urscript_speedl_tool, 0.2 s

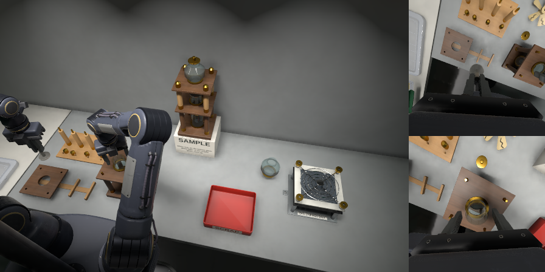R -371 878 623, 0 100 0, 94 0 34, 70. L -641 777 603, 0 100 0, 100 0 9, 11. Base. Camera 1887, -2 77 64, 100 2 0

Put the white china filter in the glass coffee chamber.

speedl(in_tool([-0.021, 0.017, -0.206, 0.00, -0.01, 0.04]), a=5) # right
rq_move(93) # right
speedl(in_tool([-0.005, 0.202, 0.028, 0.00, -0.01, 0.60]), a=5) # left
rq_move(255) # left
set_base([0.000, 0.000, 0.00])
